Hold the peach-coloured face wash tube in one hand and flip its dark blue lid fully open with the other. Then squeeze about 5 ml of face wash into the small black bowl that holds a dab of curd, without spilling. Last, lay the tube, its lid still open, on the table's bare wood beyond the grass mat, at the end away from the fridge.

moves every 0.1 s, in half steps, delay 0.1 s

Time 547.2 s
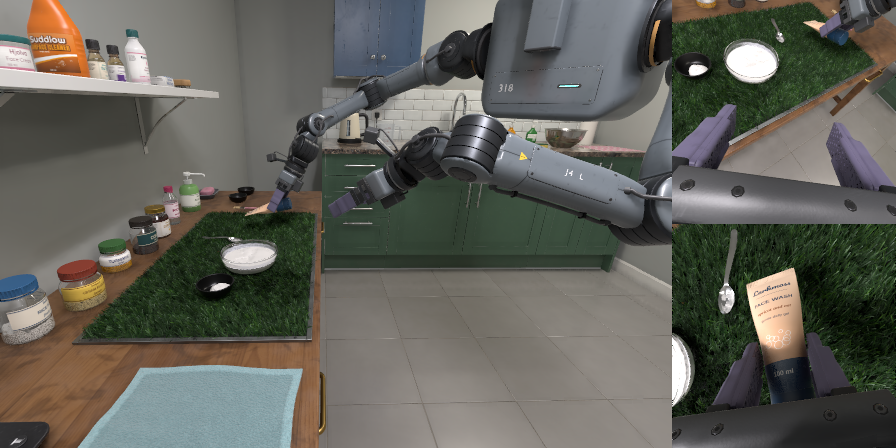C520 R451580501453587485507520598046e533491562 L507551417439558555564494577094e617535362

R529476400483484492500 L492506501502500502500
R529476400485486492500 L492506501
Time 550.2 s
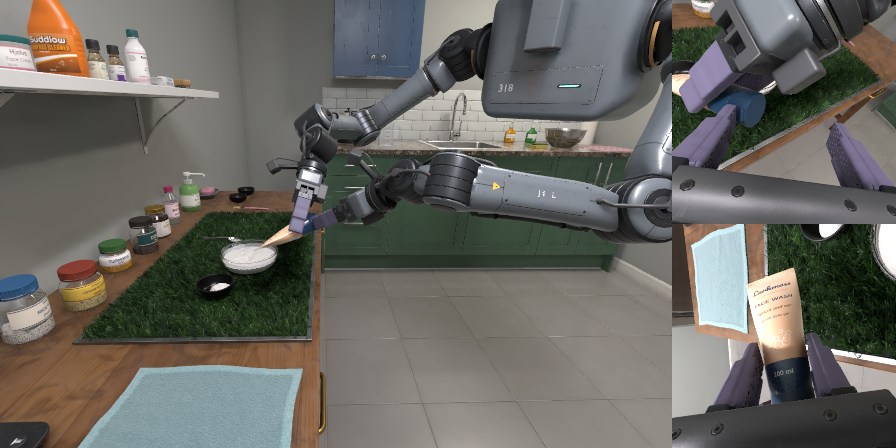C520 R478566412478578442480554581046e522518521 L498559424435550557562492578094e616537369

L513496509e513510507
L515494512
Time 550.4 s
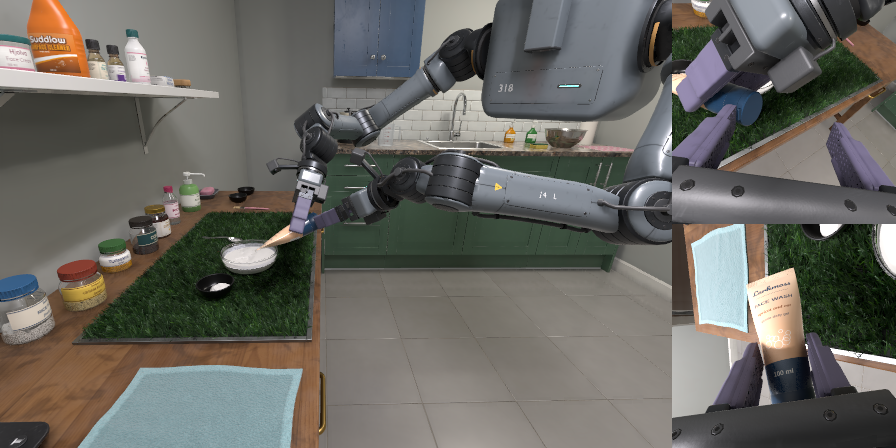C520 R478566412478578442480555581046e522518521 L499559424434550557562492578094e617538369

L517494514
L518496518
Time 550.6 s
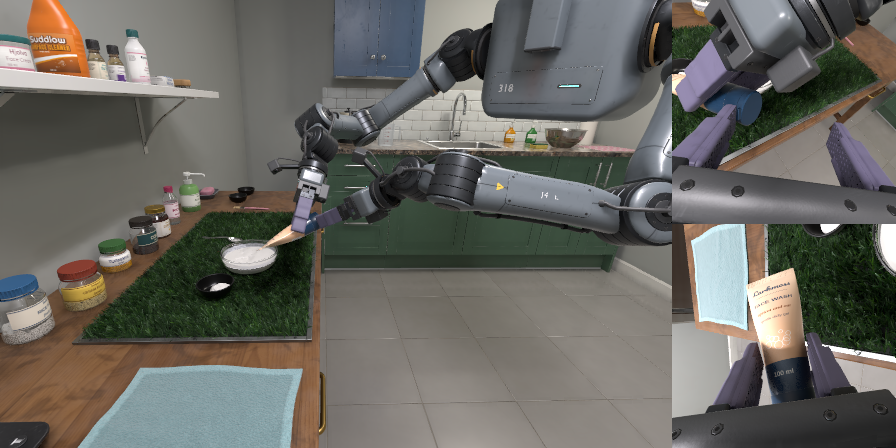C520 R479566412479579442479555581046e522518522 L500559425434550556561492579094e617538370

L518498524
L510500521
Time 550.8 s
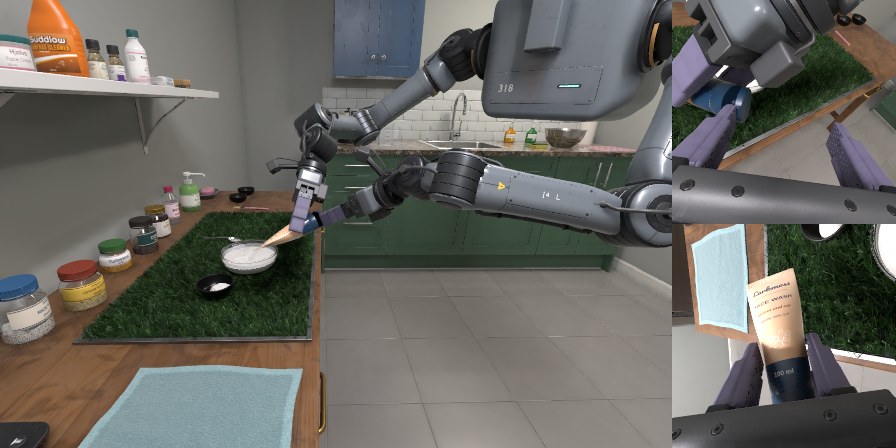C520 R478566412478578442480555581046e522518521 L502558427435550557562492578094e619539370

L507502527
L503506528
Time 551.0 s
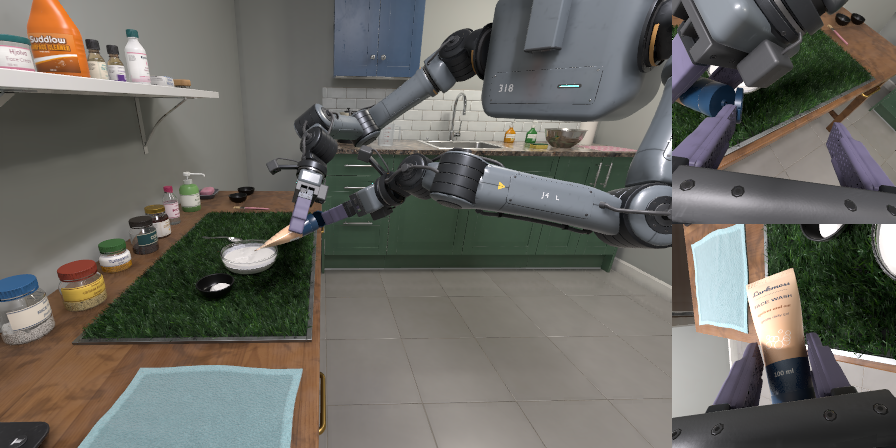C520 R478566412478578442480554581046e522518521 L503558430435550557562492578094e619540371

L497510528
L491514527
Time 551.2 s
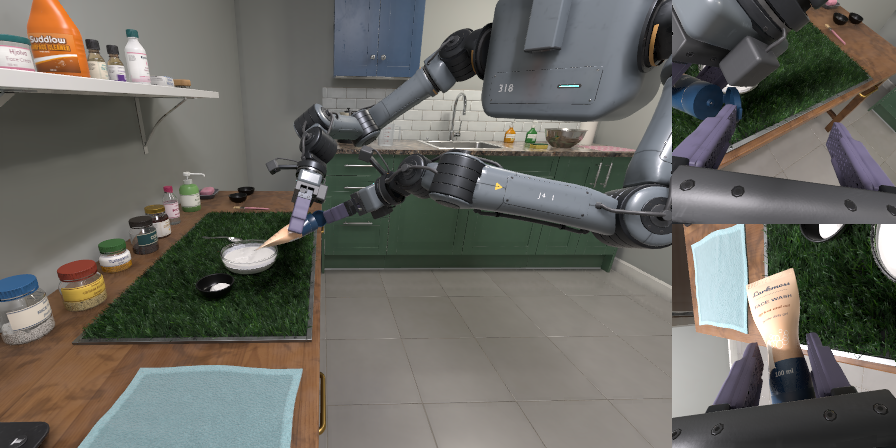C520 R478566412478578442480555581046e522518521 L504559433435550557562492578094e620540372

L487514527
L488510521
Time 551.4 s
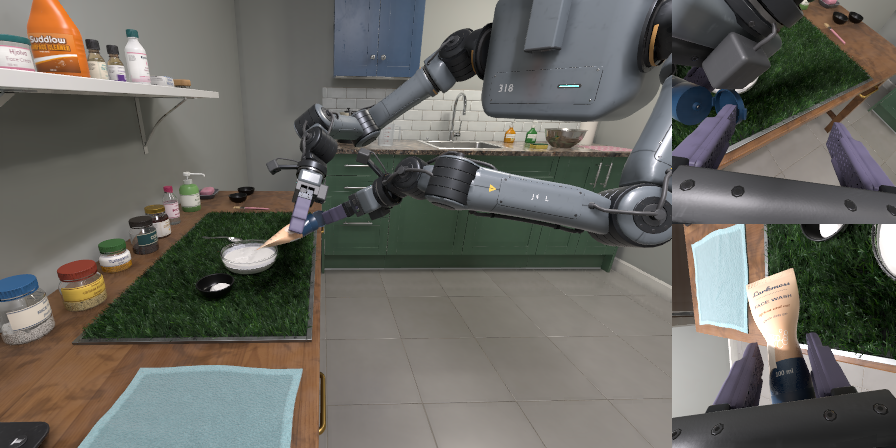C520 R478566412478578442480555581046e522518521 L502561436435550557562492578094e619541374

L493508511
L511494495e512506501
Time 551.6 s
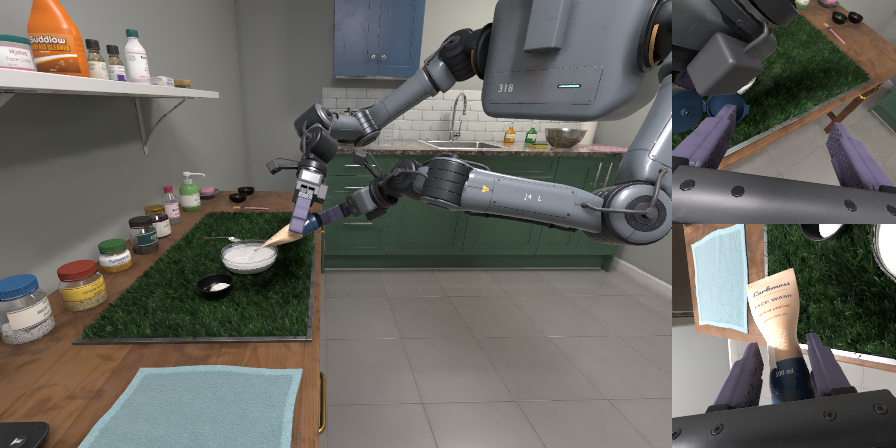C520 R478566412478578442480554581046e522518521 L501562438435550557562492578094e618540375

L530480481
L533474459
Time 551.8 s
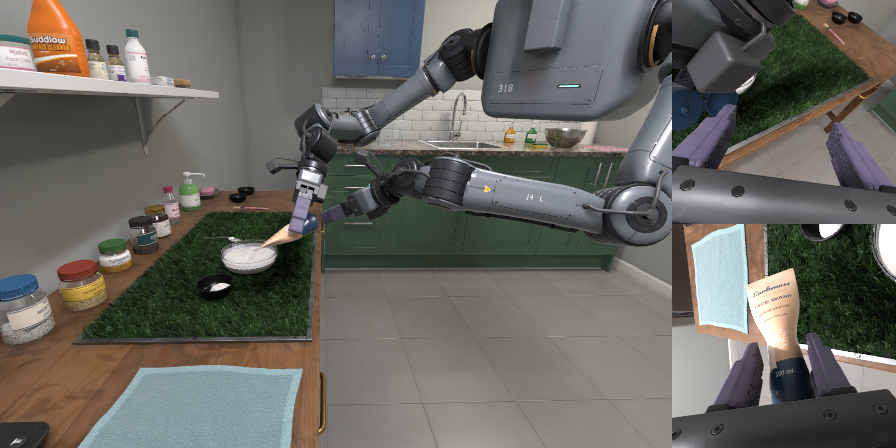C520 R478566412478578442480555581046e522518521 L503560437435550557562492578094e619541376

L524472444
L510482461
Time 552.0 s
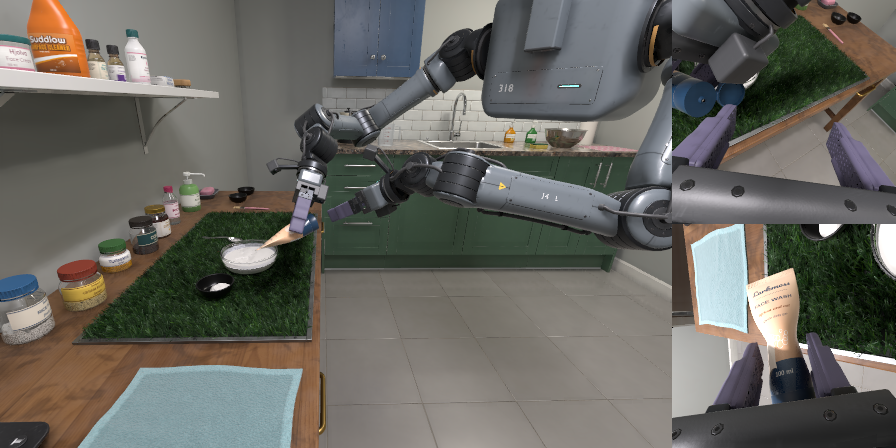C520 R478566412478578442480555581046e522518521 L507557432435550557562492578094e622541373

L503494488
L500500502
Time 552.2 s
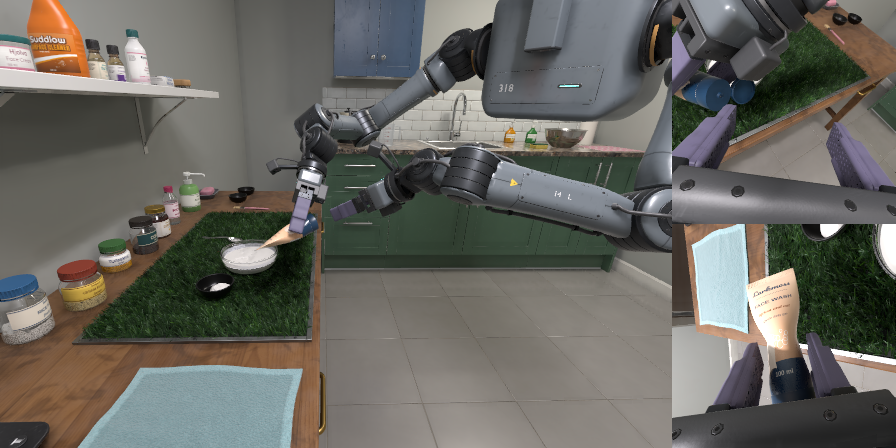C520 R478566412478578442480555581046e522518521 L507556428435550557562492578094e623541369

hold
hold
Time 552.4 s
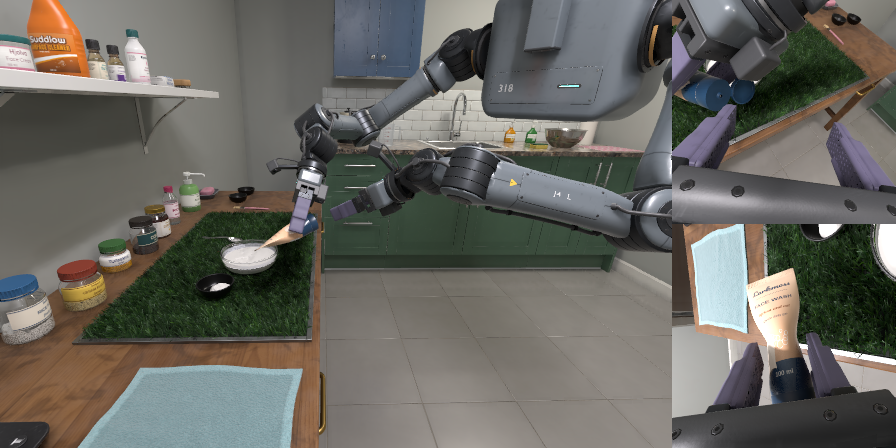C520 R478566412478578442480554581046e522518521 L507556429435550557562492578094e623541369

hold
R492500499500498502508 L517488494500494500500
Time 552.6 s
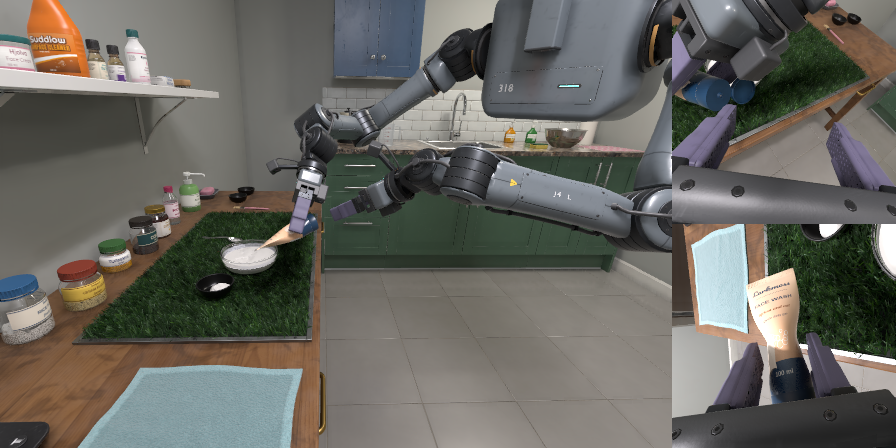C520 R478566412478578442480555581046e522518521 L507556429435550557562492578094e623541369

R482498496499498506500 L536476482500488500500
R467498490499498510500 L556470468500482498500e559518490
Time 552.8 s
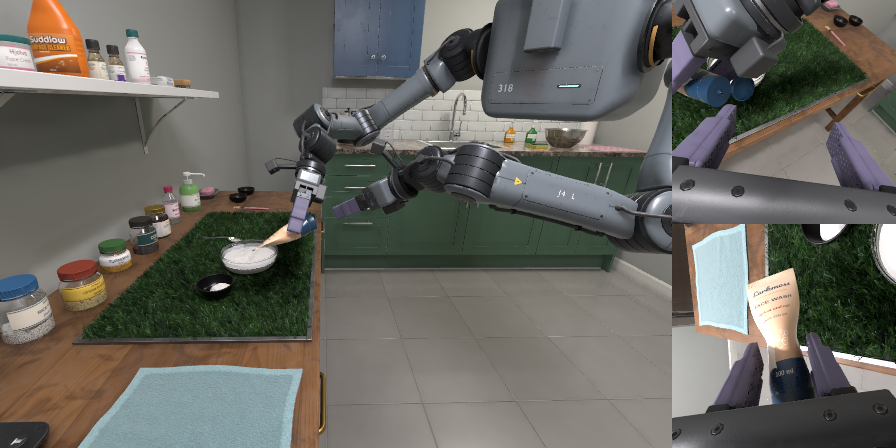C520 R477566412477578442479554581046e522518521 L510554428433550555560492580094e624541369

R451498485499496514500 L563464458500476498500e571518492
R433498483498494520500 L553472459500474500500e567514495
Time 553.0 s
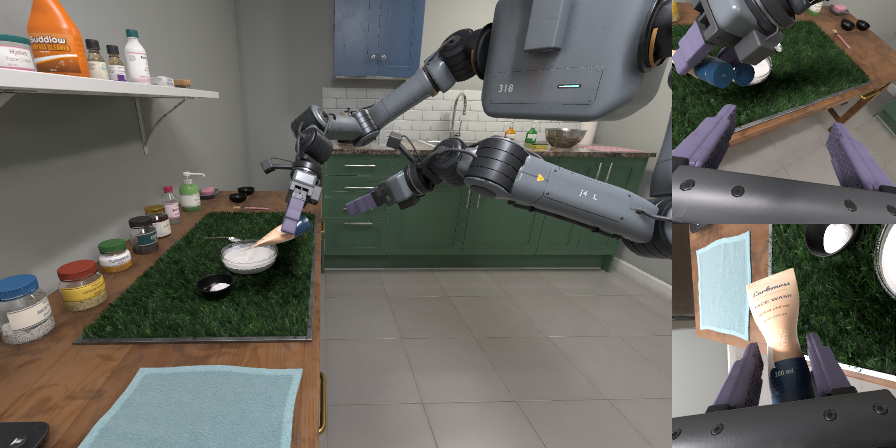C520 R473566410475577441476554581047e521518520 L517550424429550550553492584094e631543368

R424500480497494526500 L534486463500474500500e556512500
R418500481497494530500 L517498476500482500500e536508504
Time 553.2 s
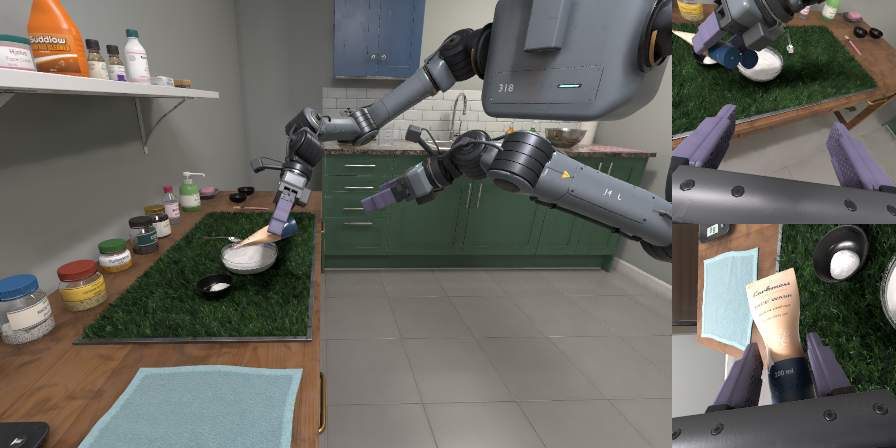C520 R465566408470574440469552580047e520517518 L522548419425550542544492589094e639545367

R418502481497494530500 L506502485500488500500
R422504480499496532500
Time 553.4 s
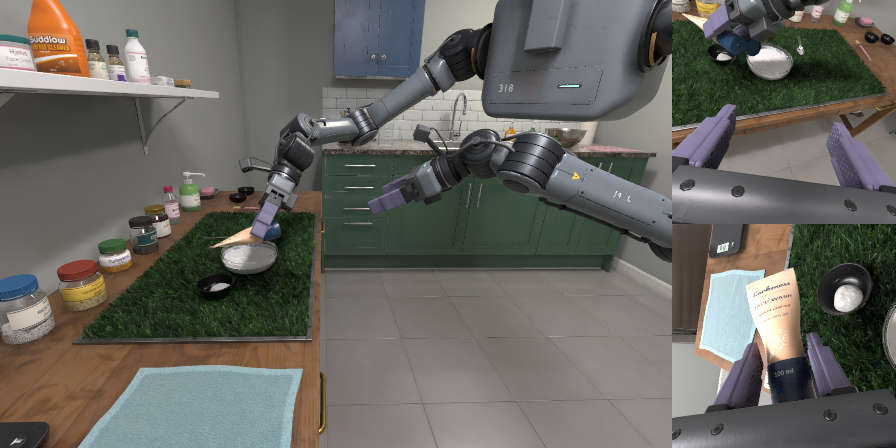C520 R456566406464570438462549578047e519517515 L523548417422551538539492592094e643546367

R428506480499496532500
R431508483498496534500
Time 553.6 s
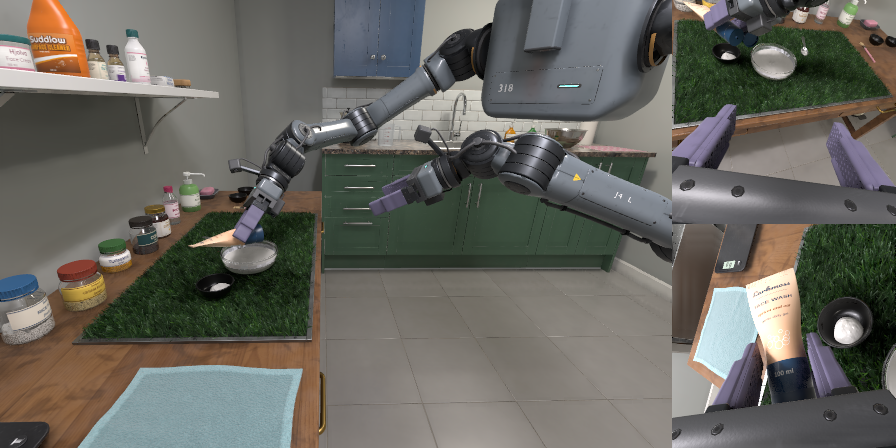C520 R447567404457565437455545577047e519516512 L523548416422551536537491592094e644546368

R435512485500496534500
R443516486502496534500
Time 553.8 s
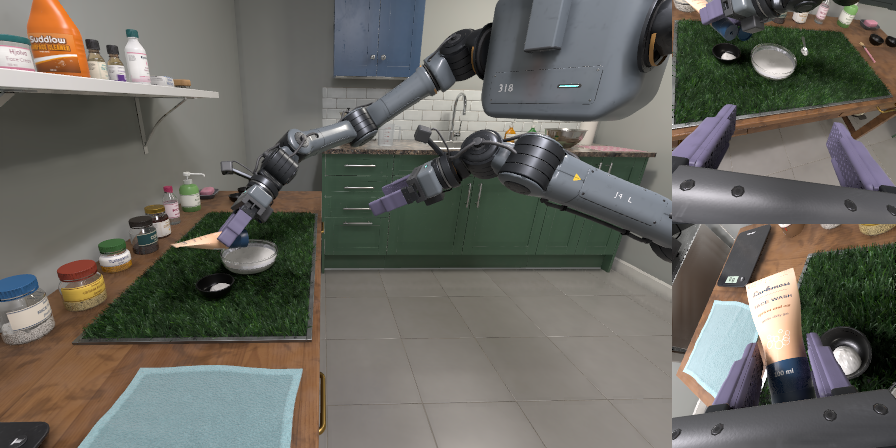C520 R440568402450559436448539576047e518517509 L523548416422551536537491592094e644546368

R451518489502498534500
R459522490502498534500
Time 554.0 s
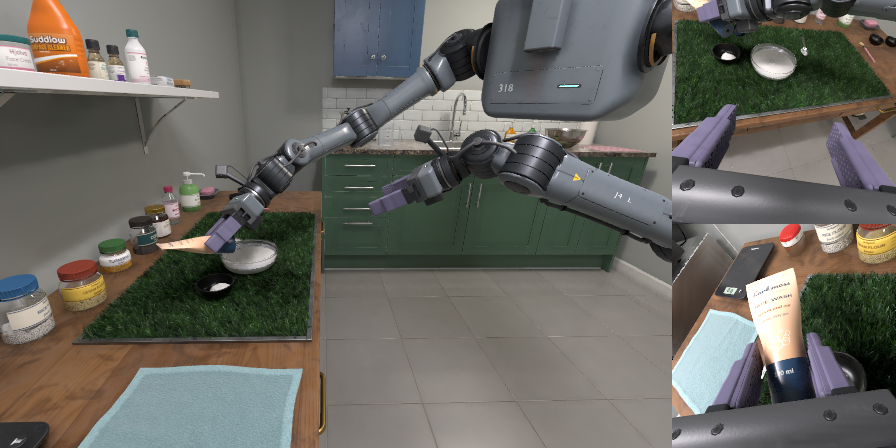C520 R434570400444553436442531576047e518517505 L523548416422551536537492592094e644546368

R463524492504498535500
R471526493506500535500
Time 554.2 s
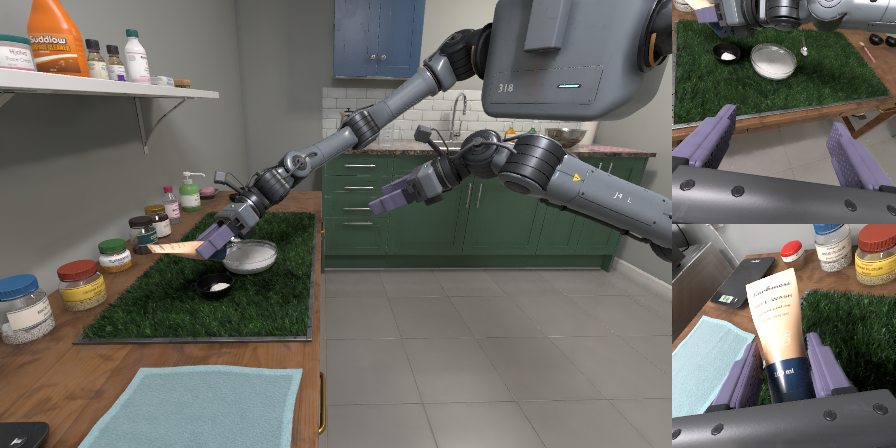C520 R429572399438546436438522575047e519518501 L523548417422551536537491592094e644546368

R478528496505502533500
R488528499505502529500
